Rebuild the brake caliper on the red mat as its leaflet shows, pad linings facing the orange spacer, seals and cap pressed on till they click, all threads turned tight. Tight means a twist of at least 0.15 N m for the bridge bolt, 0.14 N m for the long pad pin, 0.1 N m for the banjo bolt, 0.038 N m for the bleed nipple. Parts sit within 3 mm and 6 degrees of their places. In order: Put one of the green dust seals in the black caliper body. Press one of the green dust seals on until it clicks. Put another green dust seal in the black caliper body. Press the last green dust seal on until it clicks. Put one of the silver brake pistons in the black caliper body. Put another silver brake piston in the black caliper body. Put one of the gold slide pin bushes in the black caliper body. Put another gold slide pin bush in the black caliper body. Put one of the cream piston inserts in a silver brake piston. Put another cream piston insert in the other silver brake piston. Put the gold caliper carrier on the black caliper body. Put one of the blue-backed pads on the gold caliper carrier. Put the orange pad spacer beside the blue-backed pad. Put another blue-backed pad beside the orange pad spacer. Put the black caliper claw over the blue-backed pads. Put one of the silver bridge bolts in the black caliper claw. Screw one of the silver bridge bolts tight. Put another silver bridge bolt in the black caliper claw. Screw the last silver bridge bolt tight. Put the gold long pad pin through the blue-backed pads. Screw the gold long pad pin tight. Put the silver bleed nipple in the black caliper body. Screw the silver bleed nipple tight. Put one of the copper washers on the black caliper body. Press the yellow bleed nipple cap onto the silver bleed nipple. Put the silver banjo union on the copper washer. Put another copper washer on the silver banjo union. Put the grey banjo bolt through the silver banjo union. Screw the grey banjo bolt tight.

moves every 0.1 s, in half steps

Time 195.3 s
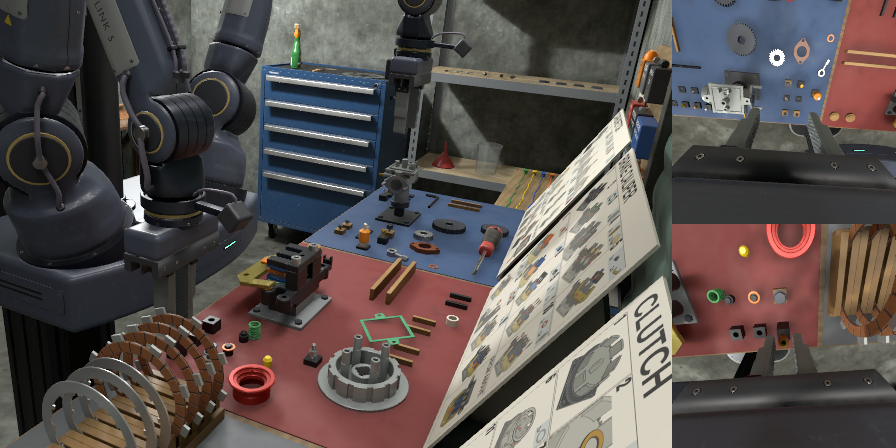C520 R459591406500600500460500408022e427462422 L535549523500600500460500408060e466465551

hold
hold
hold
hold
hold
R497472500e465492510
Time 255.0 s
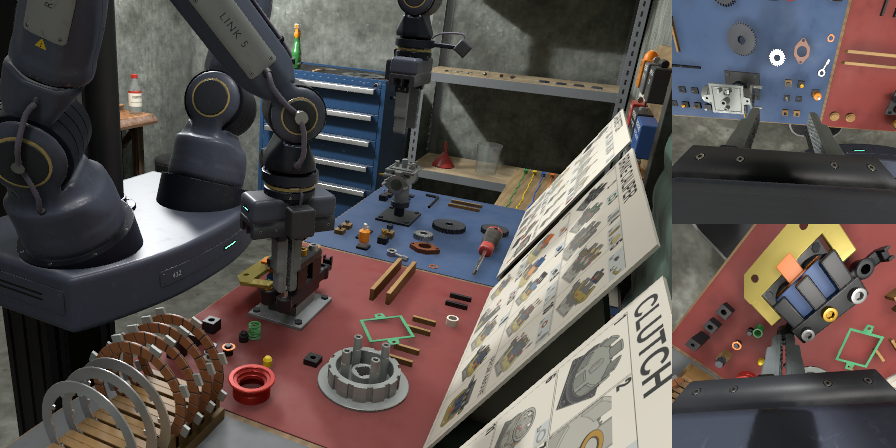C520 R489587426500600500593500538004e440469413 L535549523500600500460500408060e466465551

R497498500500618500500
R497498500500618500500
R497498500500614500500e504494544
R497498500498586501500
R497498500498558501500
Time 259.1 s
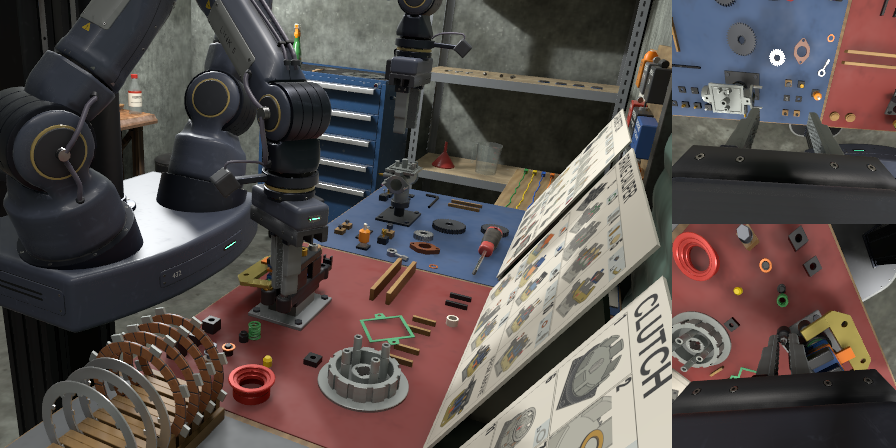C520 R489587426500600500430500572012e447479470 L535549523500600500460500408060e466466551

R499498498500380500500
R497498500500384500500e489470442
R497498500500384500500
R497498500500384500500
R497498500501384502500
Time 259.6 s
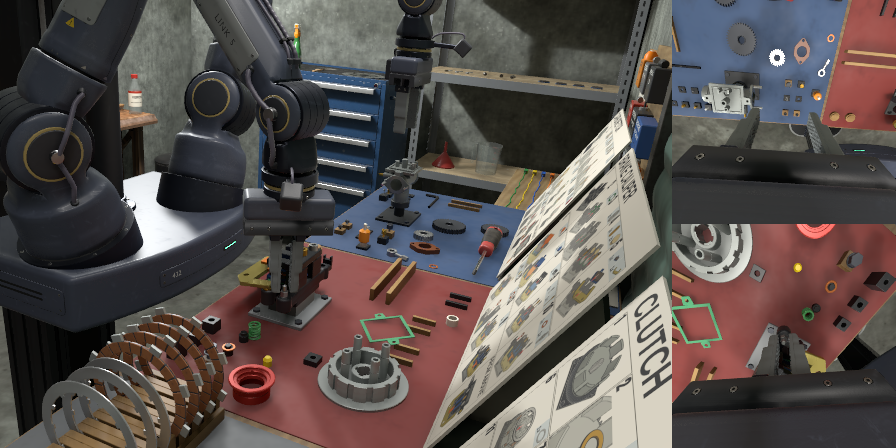C520 R489587426500600499404500471012e444470453 L535549523500600500460500408060e466466551

R497498500501382502500e494484443
R499498498500382500500
R497500500500384500500
R497500500500386500500
R499498498500386500500
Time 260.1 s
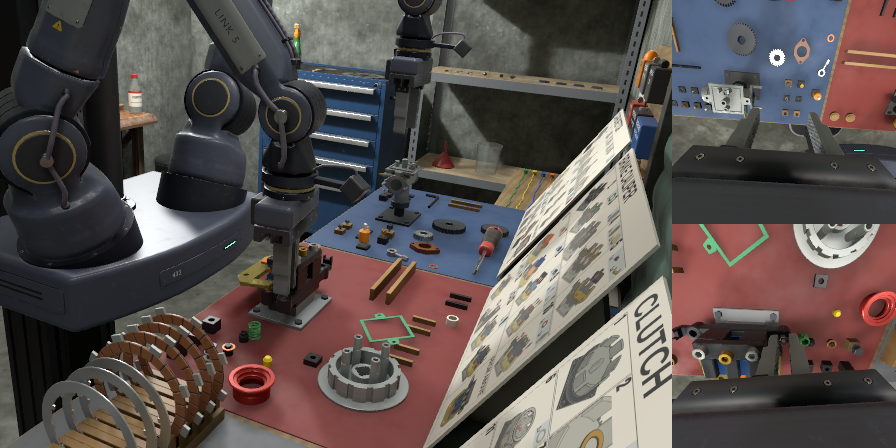C520 R489587426500600500483500402012e442467437 L535549523500600500460500408060e466465551

R497498500500384500500e495498455
R497500500500382500500
R497500500500384500500
R498498501500386500500
R498498501500384500500
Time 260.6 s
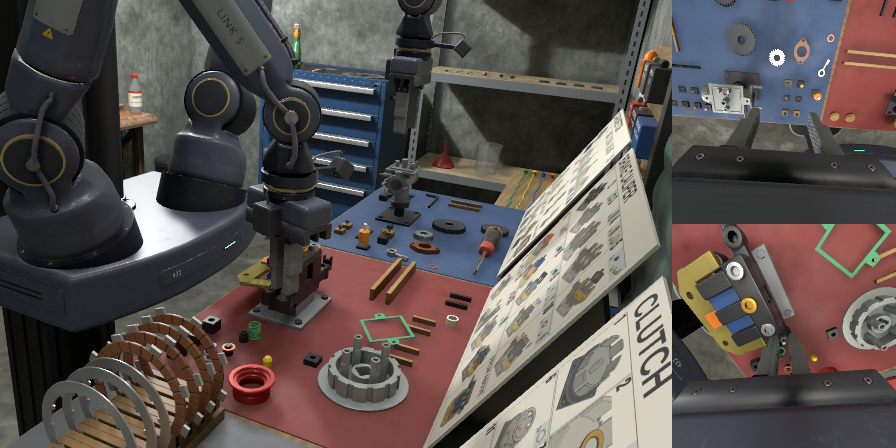C520 R489587426500600500580500440012e441467424 L535549523500600500460500408060e466465551

R497498500500384500500
R497498500500382500500e498506465
R497500500500382500500
R498500501500408500488
R499498498500456500500
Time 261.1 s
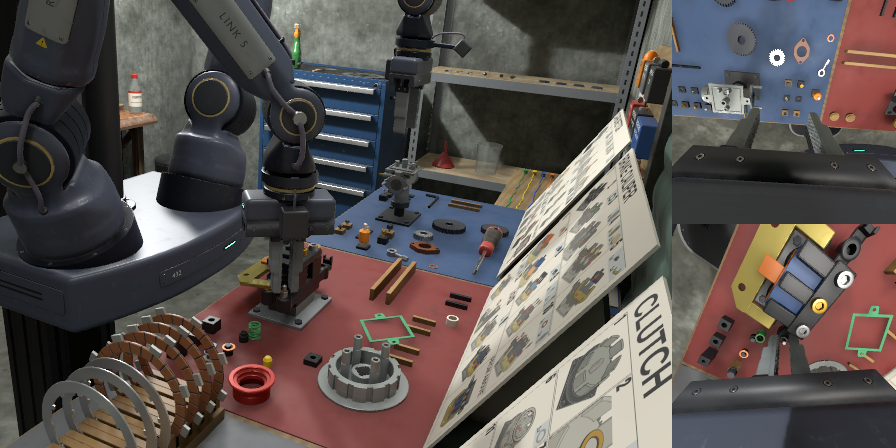C520 R489587426500600500595500531012e440468415 L535549523500600500460500408060e466465551

hold
hold
hold
hold
R497500500500526500500
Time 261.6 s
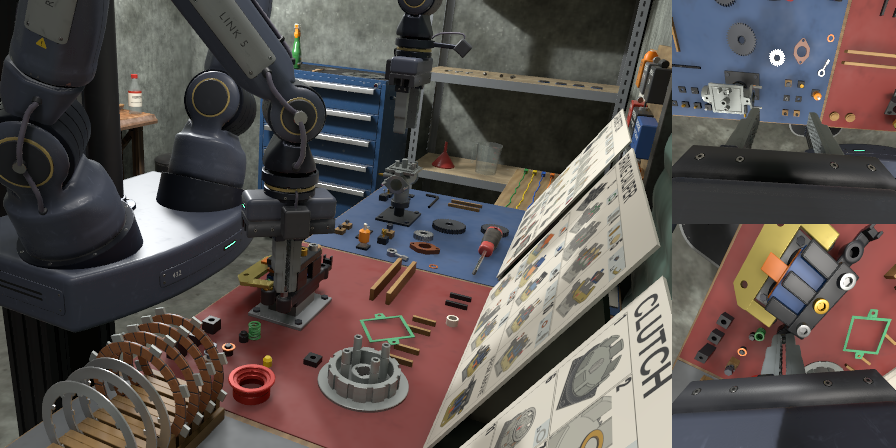C520 R489587426500600500596500529004e440468414 L535549523500600500460500408060e466465551

R497500500500572500500
R497500500500606500500
R498500501500616500500e505494545
R498500501500618500500
R498500501500616500500
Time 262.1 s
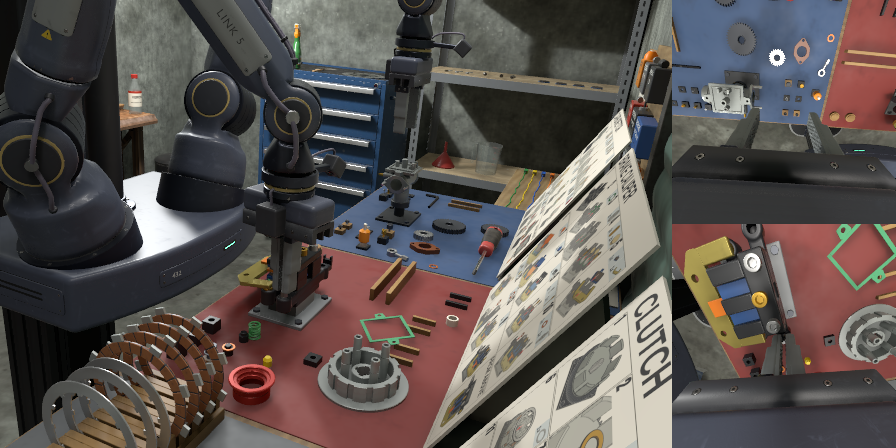C520 R489587426500600500577500436004e441467423 L535549523500600500460500408060e466466551

R498500501500616500500
R498500501500618500500
R497500500500618500500e507500551
R499500498499618498500
R499500498499618498500
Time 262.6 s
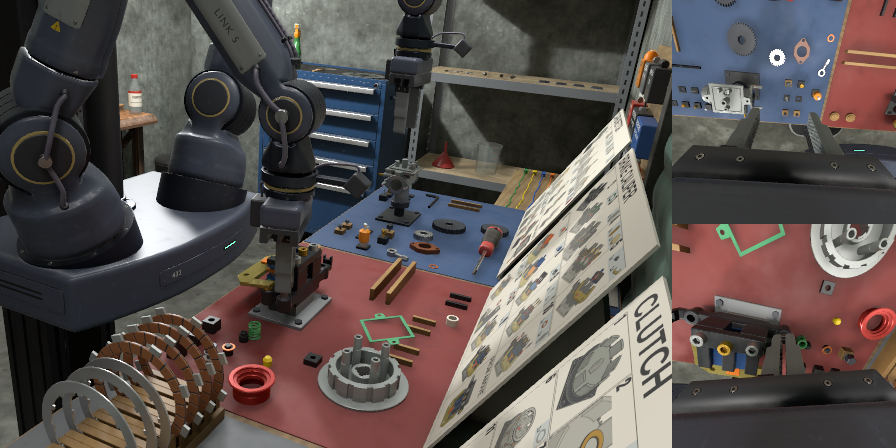C520 R489587426500600500478500402004e442467436 L535549523500600500460500408060e466465551

R499500498500618500500
R499500498500618500500
R499500498500618500500
R499500498499618498500e510518566
R498500497497618500500
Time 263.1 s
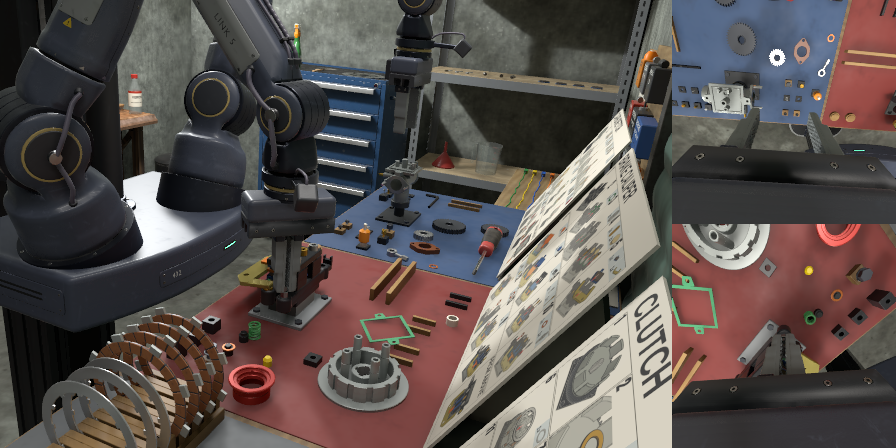C520 R489587426500600500403500475004e444469450 L535549523500600500460500408060e466465551

R498500497498620501500
R498500497500616500500
R496500498499616498500
R496500498497616500500
R496500498498616501500e516542565
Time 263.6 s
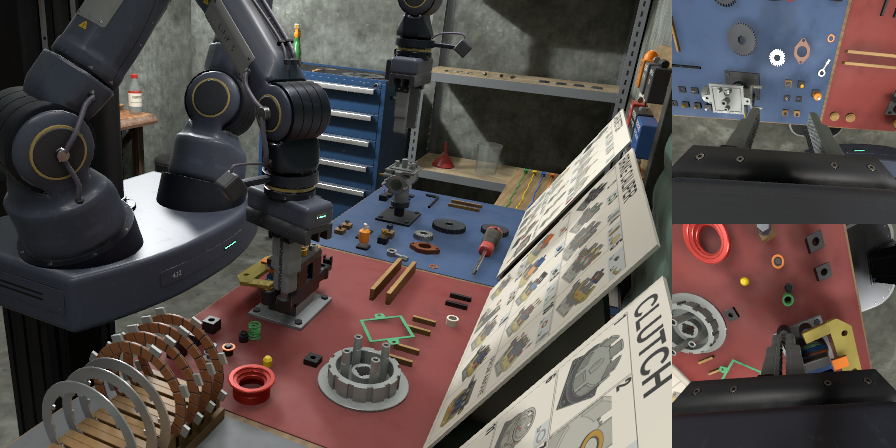C520 R490587426500600500434500575004e447477467 L535549523500600500460500408060e466466551

R496500498500616500500
R496500498500616500500
R496500498498618501500
R496500498498592501500e513542542
R496500498500544500500
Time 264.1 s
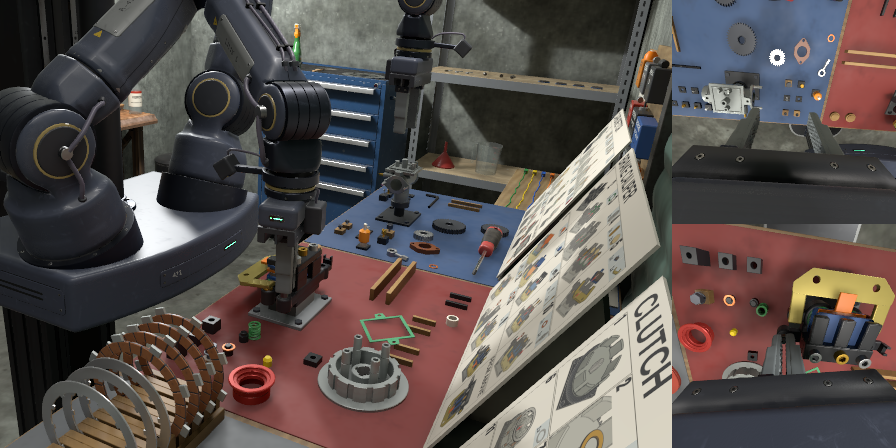C520 R490587426500600500523500597004e450488480 L535549523500600500460500408060e466466551

R496500498500512500500
hold
hold
R496500498500500500510
hold
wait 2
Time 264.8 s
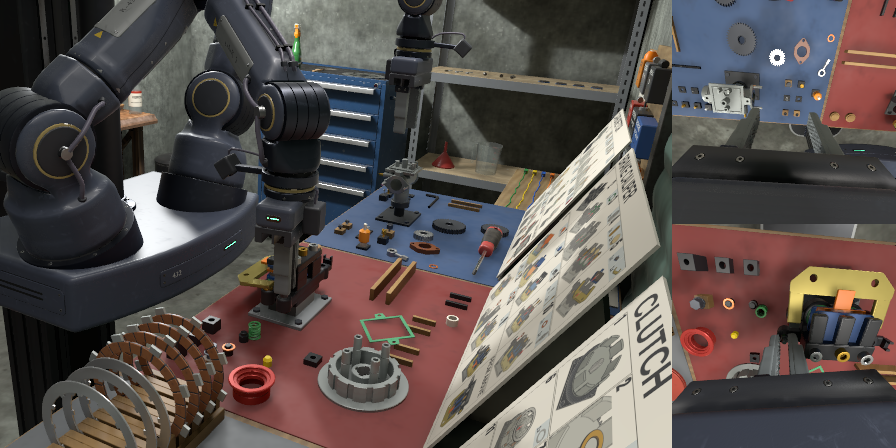C520 R489587426500600500524500597014e451488481 L535549523500600500460500408060e466466551

R497500500
hold
R498500501500482500500
R497498500500450500500
R497498500500422500500
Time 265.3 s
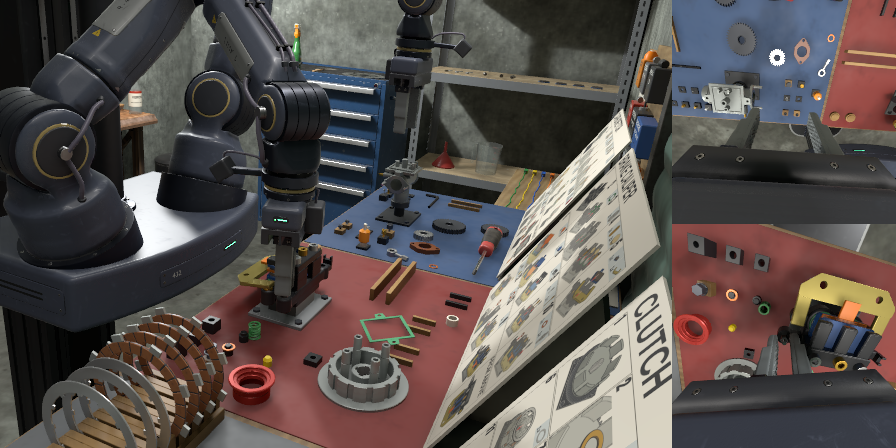C520 R489587426500600500500500600014e450486479 L535549523500600500460500408060e466466551

R497498500500402500500e491466462
R497500500500396500500
R497500500500394500500
R497498500500394500500
R499498498500392500500
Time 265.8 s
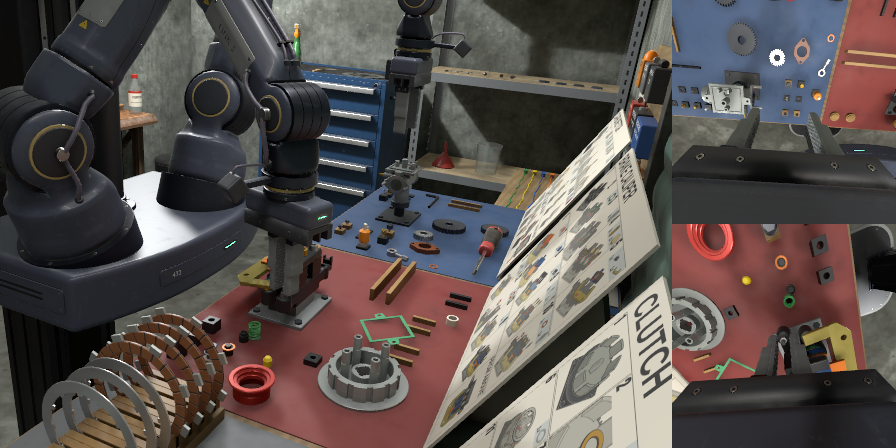C520 R489587426500600500417500556014e447477467 L535549523500600500460500408060e466465551

R497498500500396500500
R497498500500398500500e490478451
R497502500500420500500
R499510498500452500500
R497512500500482500486
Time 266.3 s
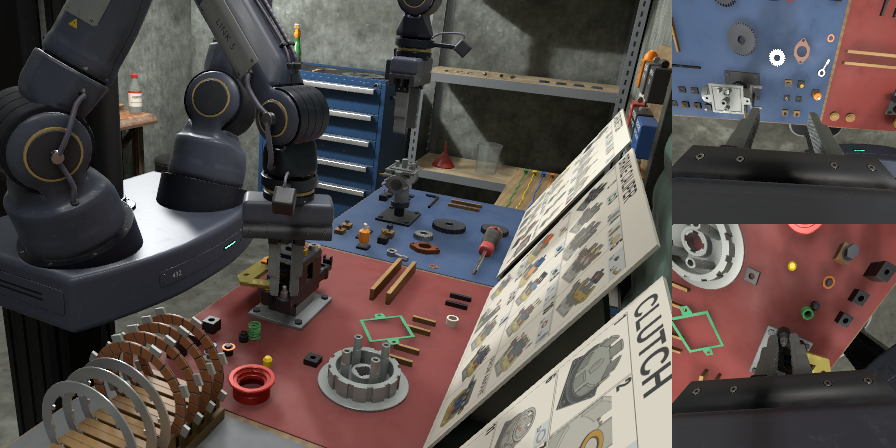C520 R489589426500600500401500489014e445471455 L535549523500600500460500408060e466466551

R497506500500496500500
hold
hold
R496500498
hold
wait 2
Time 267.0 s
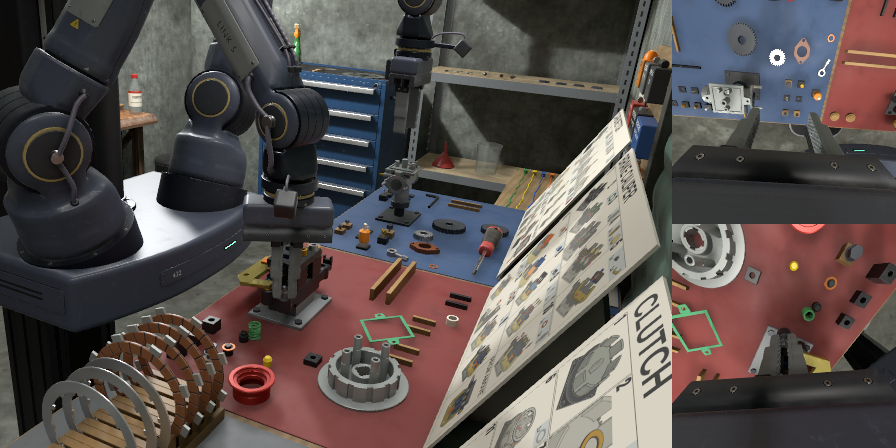C520 R489589426500600500401500489009e446472455 L535549523500600500460500408060e466465551

R496500498500520500500
R496500498500540500500
R496500498500546500500
R496500498500548500500
R496500498500550500500
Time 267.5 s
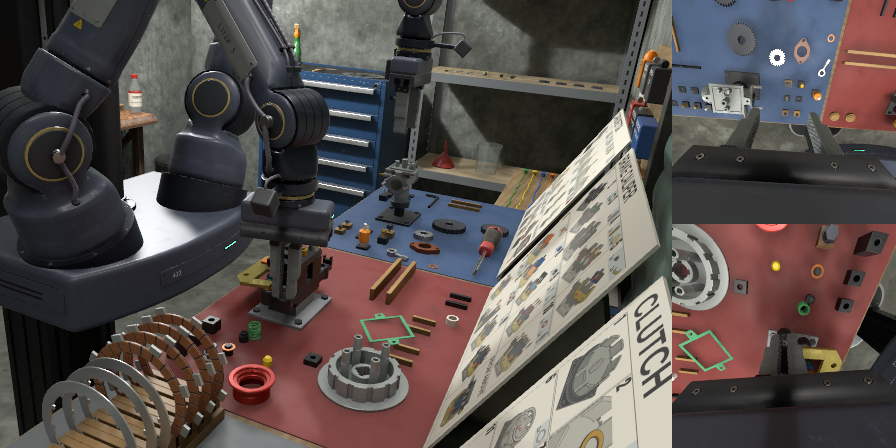C520 R489589426500600500402500520008e447473459 L535549523500600500460500408060e466465551

R497500500500550500500
R497500500500548500500
R497500500500546500500
R497498500500492500500
hold
